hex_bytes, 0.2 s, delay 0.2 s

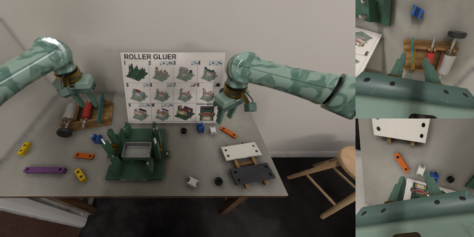R 179 423 376, 1 100 0, -86 0 -51, 44. L -350 398 428, -2 100 7, -100 -1 -6, 40. Base. Head 0 49. Camera 535, 0 75 66, 100 0 0

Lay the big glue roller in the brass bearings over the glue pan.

74D8FD8CA81780290B99580A8C88127CF7D8C1289F800800800800800
